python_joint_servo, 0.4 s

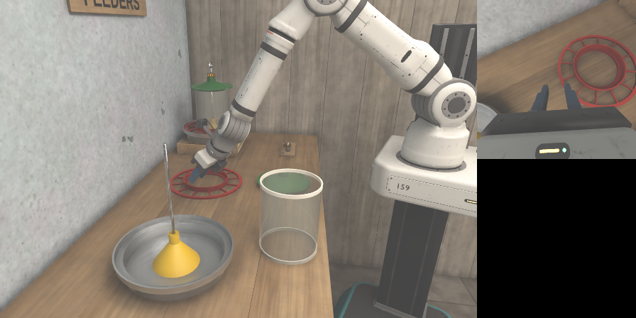R joints 58 47 106 -106 21 -46, 331 -582 876, -2 -62 -78, -100 3 0, 32. Torso joints 547. Base. Camera 1032 21 1296, -78 -51 -37, -54 84 -1
arm.servo_j([1.015, 0.819, 1.844, -1.849, 0.365, -0.795])
arm.gripper.move(0.032)
torso.move(0.547)
base.move(0.000, 0.000, 0.000)

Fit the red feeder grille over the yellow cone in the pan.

arm.servo_j([1.147, 0.882, 1.724, -1.608, 0.331, -1.040])
